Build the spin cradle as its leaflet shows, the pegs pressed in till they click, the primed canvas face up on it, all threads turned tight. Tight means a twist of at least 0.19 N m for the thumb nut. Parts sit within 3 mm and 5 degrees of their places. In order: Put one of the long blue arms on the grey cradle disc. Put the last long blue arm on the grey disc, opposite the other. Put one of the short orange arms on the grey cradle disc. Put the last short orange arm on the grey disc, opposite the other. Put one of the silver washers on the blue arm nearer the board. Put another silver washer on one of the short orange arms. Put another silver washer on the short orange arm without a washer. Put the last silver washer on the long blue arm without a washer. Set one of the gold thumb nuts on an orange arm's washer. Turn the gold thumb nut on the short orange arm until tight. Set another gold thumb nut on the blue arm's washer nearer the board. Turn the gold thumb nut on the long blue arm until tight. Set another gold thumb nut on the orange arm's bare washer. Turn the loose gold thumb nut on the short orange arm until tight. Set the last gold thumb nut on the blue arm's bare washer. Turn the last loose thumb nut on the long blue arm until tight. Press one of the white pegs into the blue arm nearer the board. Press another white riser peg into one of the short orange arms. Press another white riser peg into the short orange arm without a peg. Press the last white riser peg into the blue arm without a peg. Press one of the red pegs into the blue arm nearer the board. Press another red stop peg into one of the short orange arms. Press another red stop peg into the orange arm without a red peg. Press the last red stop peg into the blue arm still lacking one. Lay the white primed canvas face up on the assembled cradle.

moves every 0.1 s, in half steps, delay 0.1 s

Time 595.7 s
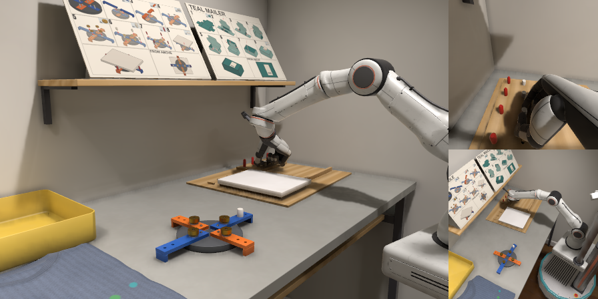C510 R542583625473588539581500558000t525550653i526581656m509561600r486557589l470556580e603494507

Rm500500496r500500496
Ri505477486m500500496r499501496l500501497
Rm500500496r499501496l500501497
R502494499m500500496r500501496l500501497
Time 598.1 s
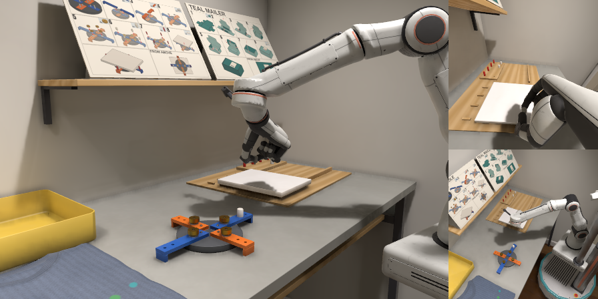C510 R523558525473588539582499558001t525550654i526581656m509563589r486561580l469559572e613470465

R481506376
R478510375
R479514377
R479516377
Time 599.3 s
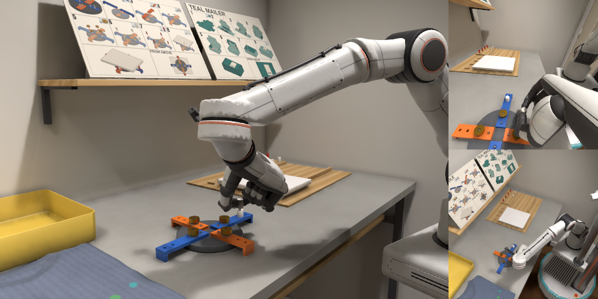C510 R509568446474588539582499557001t525550654i526581656m509563589r486561580l469559572e595486436

R494540461
R498534486
R499520498
hold
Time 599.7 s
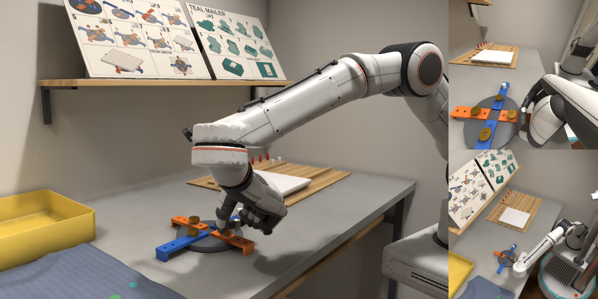C510 R507577438473588539582499557001t525550654i526581656m509563589r486561580l469559572e590493431

hold
hold
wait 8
R504500503
R506504504
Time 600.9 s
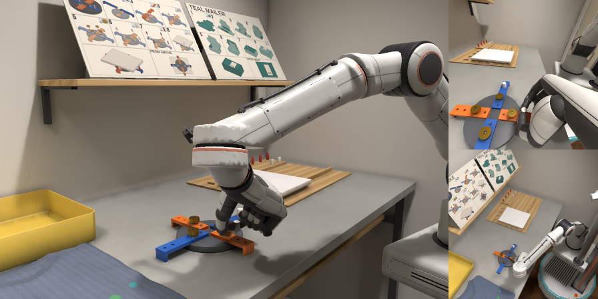C510 R507577438473588538582500557001t525550654i526581656m509563589r486561580l469559572e590492431

R506506504
R505506502
R504506500
R503506501
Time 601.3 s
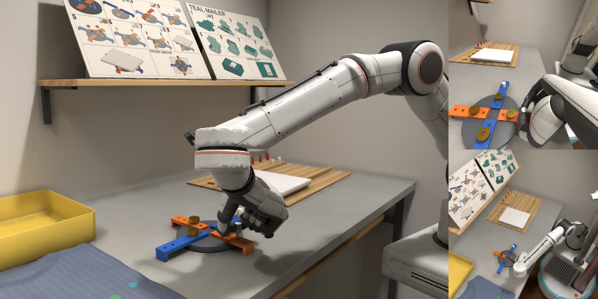C510 R508578438473588538582500558001t525550654i526581656m509563589r486561580l469559572e591492431

R503506501
R503506501
R501504502
R501504502
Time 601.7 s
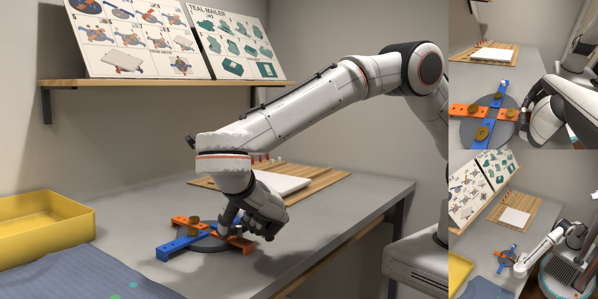C510 R508580438473588538582500557001t525550654i526581656m509563589r486561580l469559572e590492431

R501506502
R503508501
R503498501
hold
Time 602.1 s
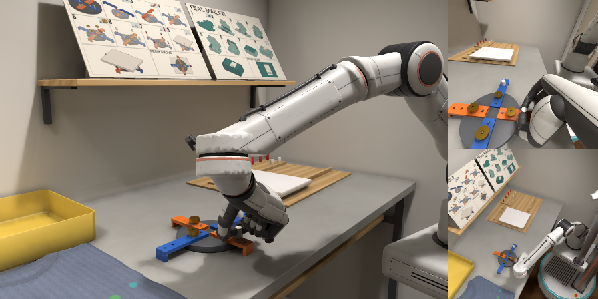C510 R508581439473588538582500557001t525550654i526581656m509563589r486561580l469559572e590492431

hold
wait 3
R500498500
R500496500
R500498500
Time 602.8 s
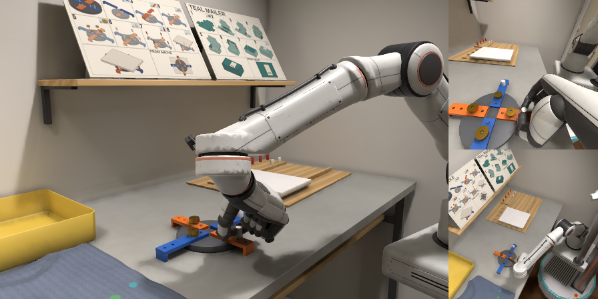C510 R508580438473588538582500557001t525550654i526581656m509563589r486561580l469559572e590492431

hold
R502504499
R502508499
R500510500
R501510502
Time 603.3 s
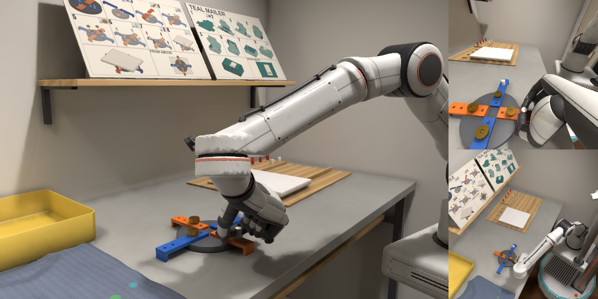C510 R508581438473588538582500557001t525550654i526581656m509563589r486561580l469559572e590493430

R501510502
hold
R501508502
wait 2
R501512502
R501518502
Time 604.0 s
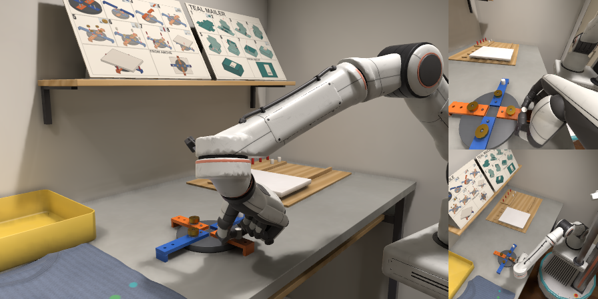C510 R508581438473588538582500557001t525550654i526581656m509563589r486561580l469559572e590493430

R501520502
R501520502
R501524502
R501526502
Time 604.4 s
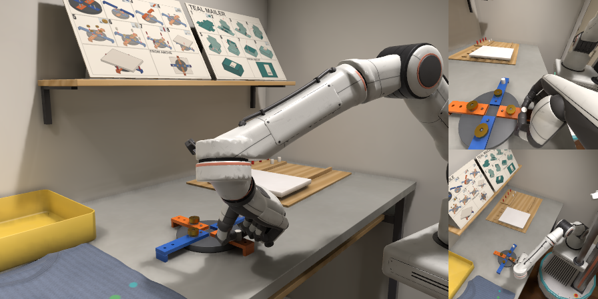C510 R508583438472588538582501557001t525550654i526582656m509563589r486561580l469559572e589493430

R501526502
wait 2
R504518503
R504508503
R501500502
